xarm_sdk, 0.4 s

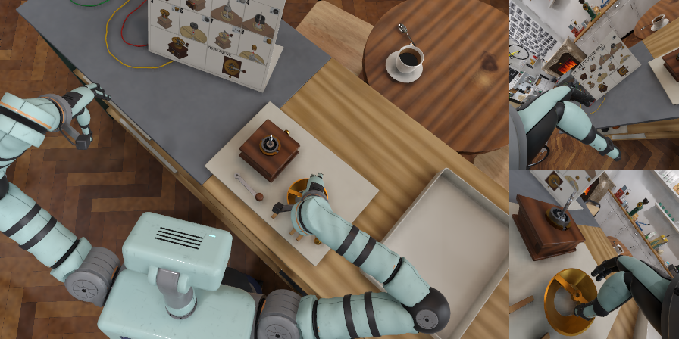R 450 -243 110, 0 0 -100, 99 -16 0, 56, tips 12 5 104, 18 74 105, 4 74 105. L 445 246 372, 0 0 -100, -100 0 0, 81, tips 13 10 103, 18 -89 104, 3 -90 105. Base. Camera 184 -149 1073, 30 6 -95, 22 -98 0
right.set_servo_cartesian([450.1, -243.2, 109.7, 180.0, -0.2, 80.6])
right.set_gripper_position(594)
right.move_thumb(12.3, 4.9, 104.4)
right.move_index(17.7, 73.9, 105.2)
right.move_middle(3.6, 73.7, 105.2)
left.set_servo_cartesian([444.7, 245.9, 371.6, 179.9, -0.1, -90.0])
left.set_gripper_position(850)
left.move_thumb(12.7, 10.3, 103.3)
left.move_index(17.8, -89.0, 104.3)
left.move_middle(3.4, -89.5, 105.2)
base.move(0.0, 0.0, 0.0)

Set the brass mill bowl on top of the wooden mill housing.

right.set_servo_cartesian([451.1, -242.8, 90.0, 180.0, -0.2, 80.8])
right.set_gripper_position(385)
right.move_thumb(12.4, 16.2, 104.5)
right.move_index(17.6, 62.5, 105.2)
right.move_middle(3.6, 62.3, 105.2)
left.set_servo_cartesian([445.0, 246.1, 371.4, 179.9, 0.0, -90.0])
base.move(0.2, -0.2, 0.0)
